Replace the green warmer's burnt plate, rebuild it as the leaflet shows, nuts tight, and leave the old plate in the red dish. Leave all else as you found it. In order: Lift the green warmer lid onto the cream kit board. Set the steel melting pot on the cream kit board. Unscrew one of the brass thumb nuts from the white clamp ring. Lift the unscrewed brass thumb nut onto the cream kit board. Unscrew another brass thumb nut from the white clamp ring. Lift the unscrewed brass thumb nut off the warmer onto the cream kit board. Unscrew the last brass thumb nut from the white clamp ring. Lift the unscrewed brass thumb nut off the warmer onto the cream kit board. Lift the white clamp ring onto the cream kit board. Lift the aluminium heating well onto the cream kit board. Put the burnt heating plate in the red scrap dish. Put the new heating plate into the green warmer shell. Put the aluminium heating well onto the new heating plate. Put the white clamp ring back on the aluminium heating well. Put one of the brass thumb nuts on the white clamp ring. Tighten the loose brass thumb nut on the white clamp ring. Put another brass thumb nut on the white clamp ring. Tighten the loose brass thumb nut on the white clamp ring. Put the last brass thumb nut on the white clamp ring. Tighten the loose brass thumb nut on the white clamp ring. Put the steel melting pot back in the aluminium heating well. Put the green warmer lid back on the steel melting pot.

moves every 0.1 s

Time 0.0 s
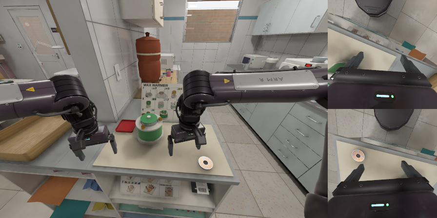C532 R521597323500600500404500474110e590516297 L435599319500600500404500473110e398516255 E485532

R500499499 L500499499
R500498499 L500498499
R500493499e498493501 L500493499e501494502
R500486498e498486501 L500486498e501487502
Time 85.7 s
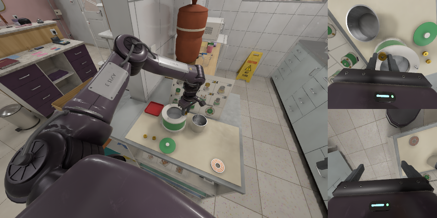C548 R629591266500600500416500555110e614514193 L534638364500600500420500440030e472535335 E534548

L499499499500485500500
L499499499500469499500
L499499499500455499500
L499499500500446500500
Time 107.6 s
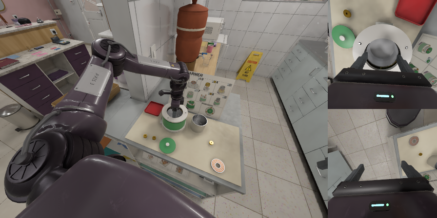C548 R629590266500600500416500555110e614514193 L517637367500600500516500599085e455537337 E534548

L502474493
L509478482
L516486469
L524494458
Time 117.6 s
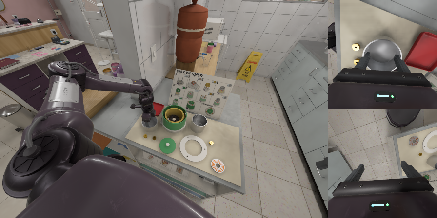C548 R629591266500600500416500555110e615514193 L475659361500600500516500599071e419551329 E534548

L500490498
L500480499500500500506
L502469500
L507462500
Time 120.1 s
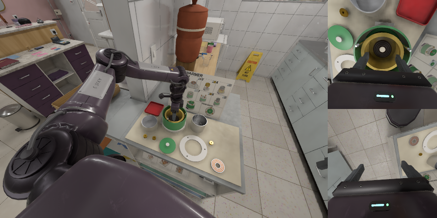C548 R629590266500600500416500555110e615514193 L517645367500600500516500599077e455545338 E534548

L499524499
L499523500
L499518499
L499513499
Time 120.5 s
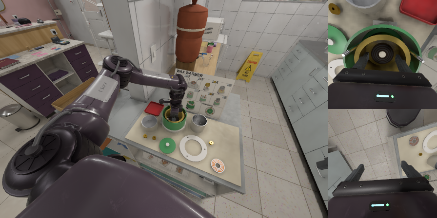C548 R629591266500600500416500555110e615514193 L517655367500600500516500599077e457551338 E534548

L499509499e507504501
L499507499e508502501
hold
L499500499
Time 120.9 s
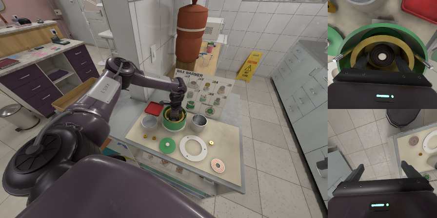C548 R629590266500600500416500555110e615514193 L517658367500600500516500599077e459552338 E534548

hold
L498500499500499500488
hold
hold
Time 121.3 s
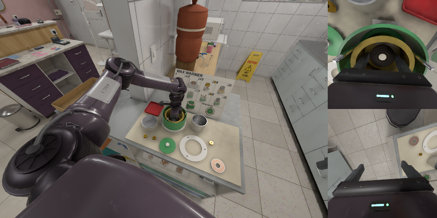C548 R629591266500600500416500555110e615514193 L517659367500600500516500599072e459552338 E534548

hold
hold
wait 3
L499489500
L499479500
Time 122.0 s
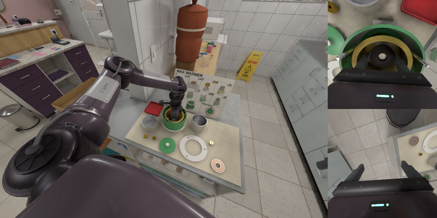C548 R629591266500600500416500555110e614514193 L517655367500600500516500599071e458551338 E534548

L499471499
L499467498
L499466499
L498467500
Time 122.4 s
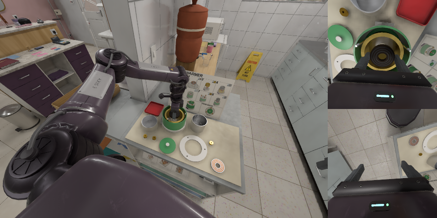C548 R629590266500600500416500555110e615514193 L517641367500600500516500599071e455545338 E534548

L494470503500497500500
L488475509500493500500
L476482520500486500500e489491498
L464490530500479500500
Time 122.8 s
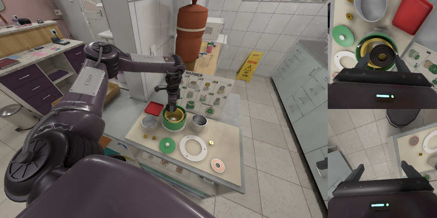C548 R629590266500600500416500555110e614514193 L509632374500600500499500600071e449540338 E534548

L458499536500474500500
L456508538500473500500
L456517537500473500500
L459523535500474500500
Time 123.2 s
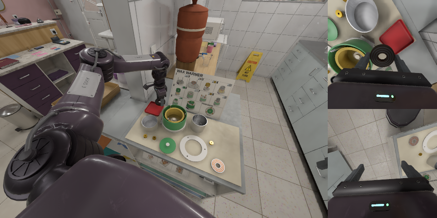C548 R629590266500600500416500555110e615514193 L491637390500600499459501591071e444544337 E534548

L464530530501478500500
L470536525501482500500
L480536517501487500500
L488532509501493501500
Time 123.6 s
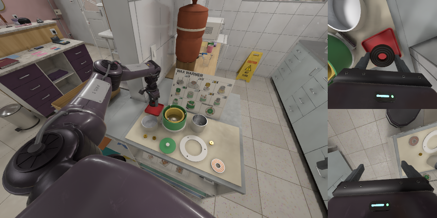C548 R629590266500600500416500555110e615514193 L479653401500600499438501578071e448554338 E534548

L495523503501497500500
L498514499
L499506498
hold
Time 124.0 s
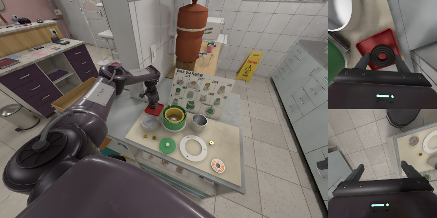C548 R629590266500600500416500555110e615514193 L478659401500600500437500577071e450559338 E534548

hold
hold
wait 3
L500498497
hold
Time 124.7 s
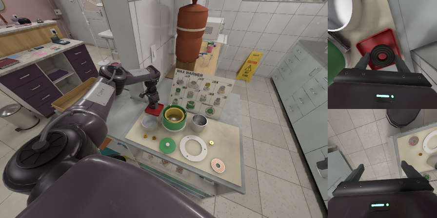C548 R629590266500600500416500555110e615514193 L478659401500600500437500577071e450559338 E534548

hold
hold
L502506496e510503501
L504513495e513507501
L504515496
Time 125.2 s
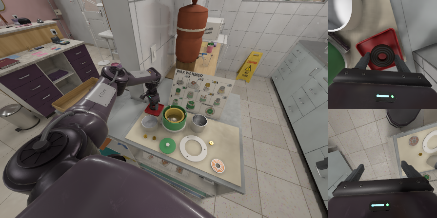C548 R629591266500600500416500555110e615514193 L479662401500600500437500577071e452560338 E534548

L501513498
L500511498
L500508498500500500510
L499504498500500500507
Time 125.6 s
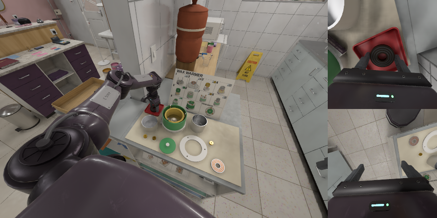C548 R629591266500600500416500555110e615514193 L480668400500600500437500577071e455564337 E534548

hold
hold
hold
hold
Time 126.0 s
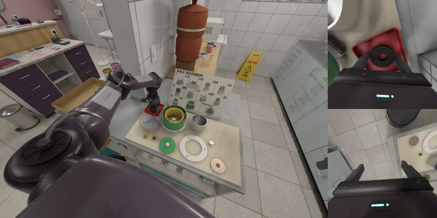C548 R629591266500600500416500555110e615514193 L480668401500600500437500577078e455564337 E534548

hold
hold
L499490498
L500480498500500500509
L500470497
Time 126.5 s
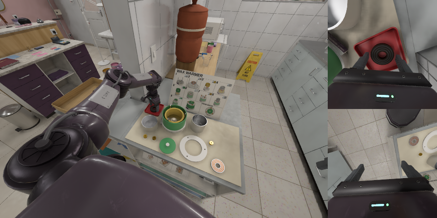C548 R629591266500600500416500555110e615514193 L480664401500600500437500577078e453561338 E534548

L502462494
L508456487500501500500
L515453480500502500500
L522457472500503500500e490475497
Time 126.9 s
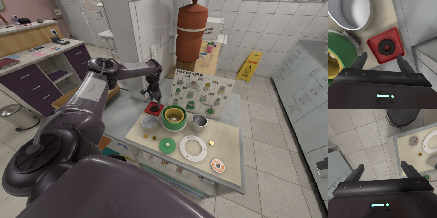C548 R629591266500600500416500555110e615514193 L484646396500600501438500578087e444551337 E534548

L528465465499504500500
L533474461499504501500
L536481459500504500500e508485500
L536488457500505500500e511485500
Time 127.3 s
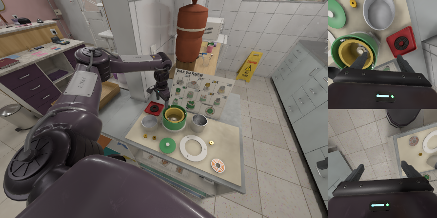C548 R629590266500600500416500555110e615514193 L498633380500600501443499582087e442542337 E534548

L536491456499505500500e518487501
L537495456499505500500e521489501
L537498457500505500500
L537501457500505500500
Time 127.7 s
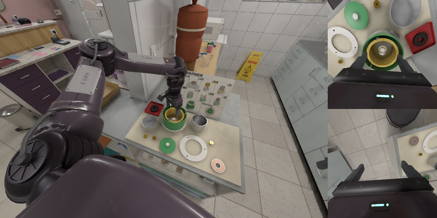C548 R629590266500600500416500555110e615514193 L515631361500600501449499586087e449537337 E534548

L537503457499505499500
L536505456499505499500
L536506457500505500500e538502498
L536508457500505500500e541503496
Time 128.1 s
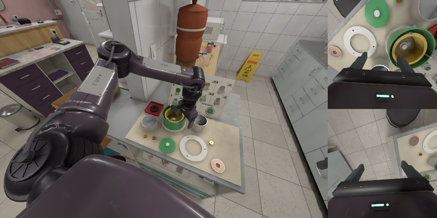C548 R629590266500600500416500555110e615514193 L532633342500600500456500590087e462539337 E534548

L536510457500505500500e541506494
L536512458500504499500
L535513459499504499500
L534515459499505500500
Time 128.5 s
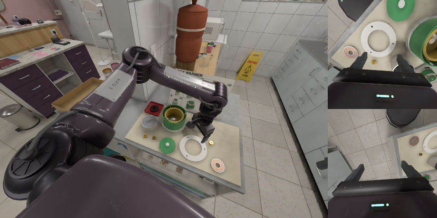C548 R629591266500600500416500555110e614514193 L548639324500600500462500593087e480543334 E534548

L534517459500505500500
L534519460500505499500e542513478
L533520461500505499500e541512475
L530522463500504499500
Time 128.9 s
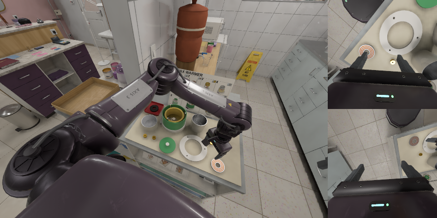C548 R629590266500600500416500555110e614514193 L564647306499600500470500595087e499549325 E534548

L527525467500503499500
L520525475500503500500
L514522482
L507517490500501499500
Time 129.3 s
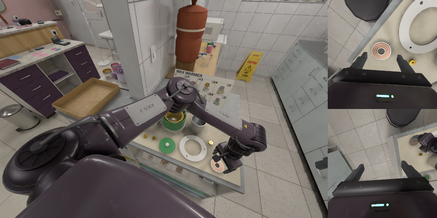C548 R629591266500600500416500555110e614514194 L574659295499600500473500596087e510558314 E534548

L502512496
L499505499
L498501499
hold
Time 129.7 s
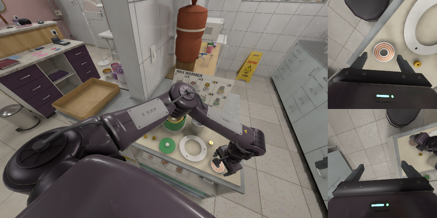C548 R629591266500600500416500555110e614514194 L575662294500600500474500597087e511560313 E534548

hold
hold
hold
hold
L497499501
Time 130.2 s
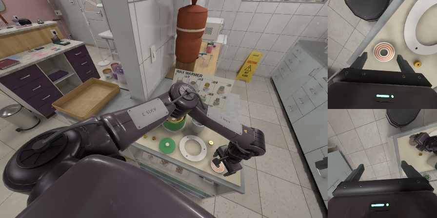C548 R629591266500600500416500555110e614514194 L575662294500600500474500597087e511560313 E534548

hold
hold
hold
L497505502
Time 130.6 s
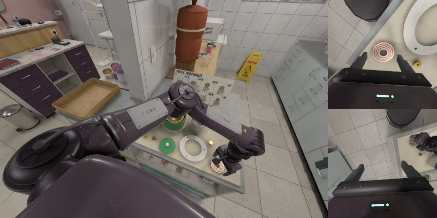C548 R629591266500600500416500555110e614514194 L575663294500600500474500597087e511560313 E534548

L495510504
L495511503
L497510501
L499509499
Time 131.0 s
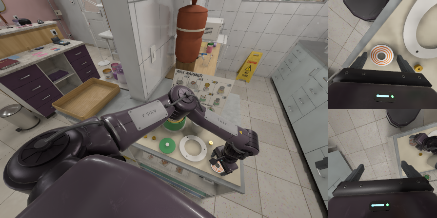C548 R629591266500600500416500555110e614514194 L574668295500600500474500597087e511563313 E534548

L499506499
L498503499
hold
hold
L499499500500500500478
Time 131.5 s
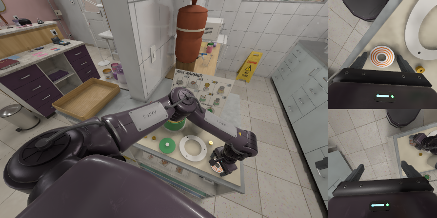C548 R629591266500600500416500555110e614514194 L574669295500600500474500597087e511564312 E534548

L499499500
hold
hold
hold
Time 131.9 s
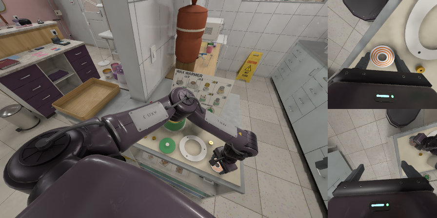C548 R629591266500600500416500555110e614514194 L574669295500600500474500597070e511564312 E534548

hold
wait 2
L498491500
L497482502500501500500
L492473509500502500500
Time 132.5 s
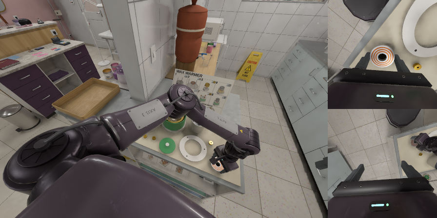C548 R629591266500600500416500555110e614514194 L574664296500600500475500597070e510562314 E534548

L484469517500503500500
L477467527500504500500
L471469534500505500500
L469471537500506500500
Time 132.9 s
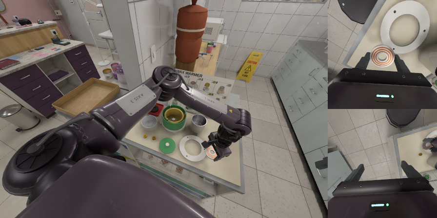C548 R629591266500600500416500555110e614514194 L563650309500600500482500598070e499553324 E534548

L468474538500507500500e468477520
L468476538500507500500
L468478539500506500500
L467479540500506501500
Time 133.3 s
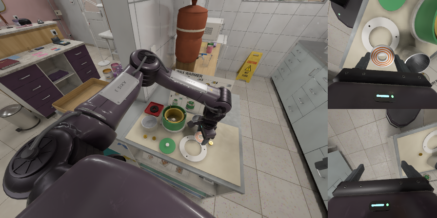C548 R629592266500600500416500555110e614515193 L550641326501600500492500600070e483544333 E534548

L466480541500507501500
L466482541500507500500e468485506
L466484541500507500500e469487504
L466485541500507500500e471491503
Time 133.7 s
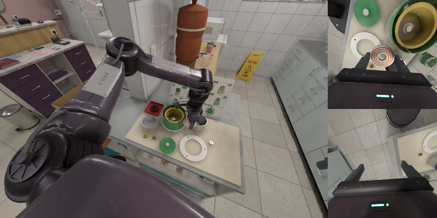C548 R629590266500600500416500555110e614514193 L535632344500600500503500600070e467536336 E534548

L466487541500507500500e476490501
L467491540501506500500
L469494537501506500500
L474499531500505500500
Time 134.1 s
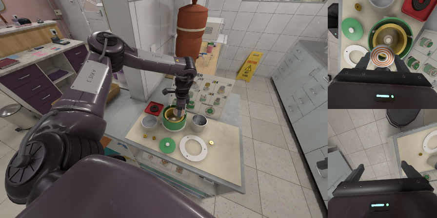C548 R629590266500600500416500555110e615514193 L521629362500600500513500599070e456533336 E534548

L480505523500504500500
L487508514
L494508506
L498504501
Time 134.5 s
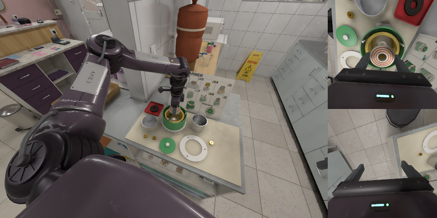C548 R629590266500600500416500555110e615514193 L517632367500600500515500599070e454535337 E534548

hold
L499499499
hold
hold
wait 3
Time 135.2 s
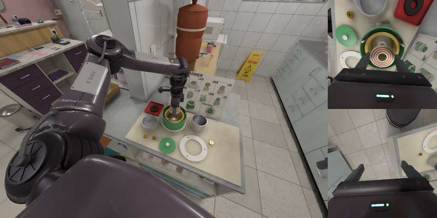C548 R629590266500600500416500555110e615514193 L517632367500600500515500599070e454535337 E534548

L500499498
hold
L500499498500501500500
L499499499
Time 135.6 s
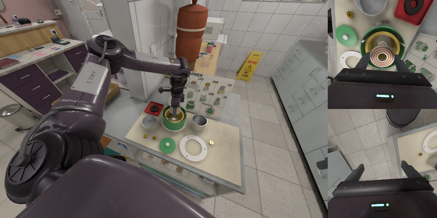C548 R629590266500600500416500555110e615514193 L517632367500600500516500599070e454535337 E534548

hold
L499501499
L499508499
L499516499
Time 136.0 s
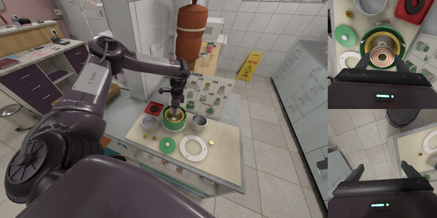C548 R629590266500600500416500555110e615514193 L517635367500600500516500599070e454536337 E534548

L498523499
L499526500
L499527500e510514502
L499527499e512511501
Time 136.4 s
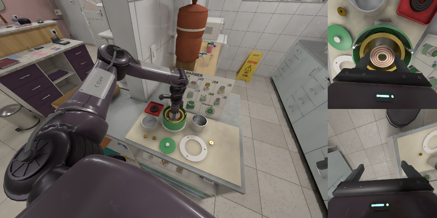C548 R629591266500600500416500555110e615514193 L517647367500600500516500599070e457542338 E534548

L498525499e509513501
L499520499
L499515499
L499510499
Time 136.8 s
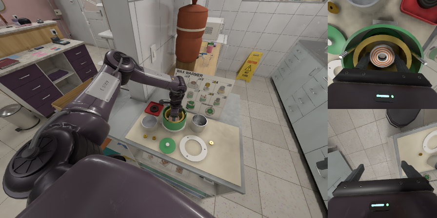C548 R629591266500600500416500555110e615514193 L517656367500600500516500599070e459547338 E534548

L498507499e502511500
L498506499e501512501
L499503499
hold
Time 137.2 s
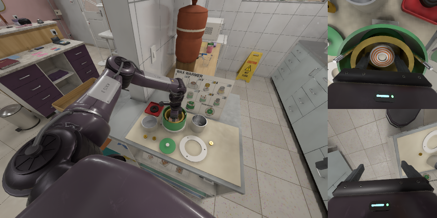C548 R629591266500600500416500555110e615515193 L517659367500600500516500599070e459551338 E534548

L499500499
hold
L499500499500500500510
L499500499500500500507
hold
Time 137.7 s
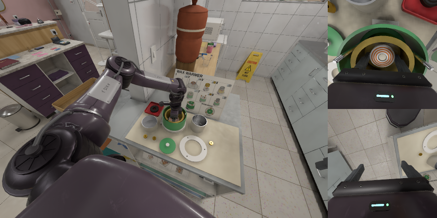C548 R629591266500600500416500555110e615515193 L517659367500600500516500599079e459551338 E534548

hold
hold
hold
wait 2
L498490500
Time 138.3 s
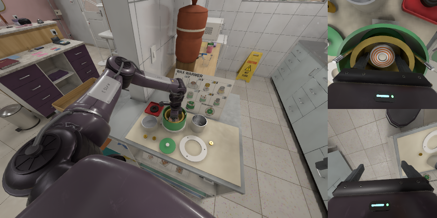C548 R629591266500600500416500555110e615515193 L517659367500600500516500599077e459551338 E534548

L498480500
L499472499
L500468498
L500466499
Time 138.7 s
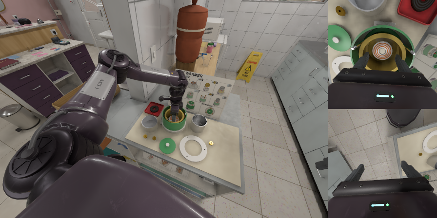C548 R629591266500600500416500555110e615515193 L517646367500600500516500599077e456546338 E534548

L498467499500500500495
L493470498
L486473498e489485497
L472482496
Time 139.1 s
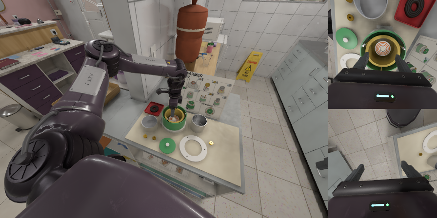C548 R629591266500600500416500555110e614514193 L513633367501600500516500599073e450538337 E534548

L459493493
L449505492
L444514492
L447521492
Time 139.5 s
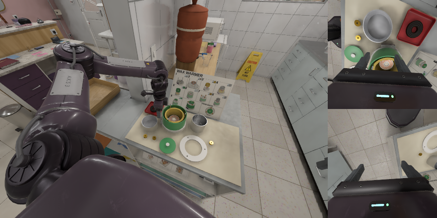C548 R629590266500600500416500555110e615514193 L491637363501600500516500599072e431539333 E534548

L452524493
L463524494
L473522495
L484518497
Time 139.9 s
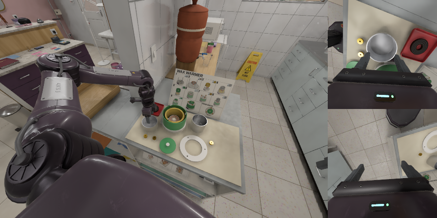C548 R630590266500600500416500555110e615514193 L476647361500600500516500599072e418545328 E534548

L492512498
L497506498
hold
hold
hold
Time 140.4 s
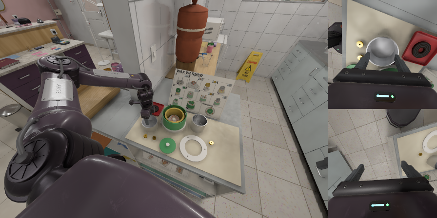C548 R630590266500600500416500555110e615514193 L475650361500600500516500599072e417546328 E534548

hold
hold
hold
L501499500
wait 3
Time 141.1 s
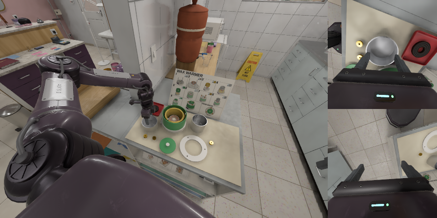C548 R630591266500600500416500555110e615514193 L475650361500600500516500599072e418546328 E534548

L499507499
L499514499e504511503
L499515499e504511503
L499513498e505508503
